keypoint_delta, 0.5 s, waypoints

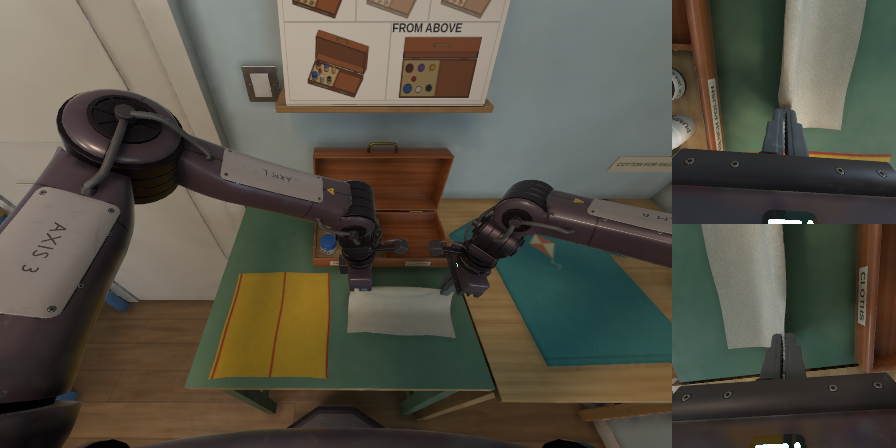R 266 564 291, -14 99 0, 5 1 100, 2. L 65 565 302, 13 99 -1, -6 0 -100, 2. Base. Head 0 48. Camera 1434, 0 75 67, 100 0 0

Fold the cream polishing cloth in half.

R502549535499500497500500506 L502549535501499497502499506 B500500500
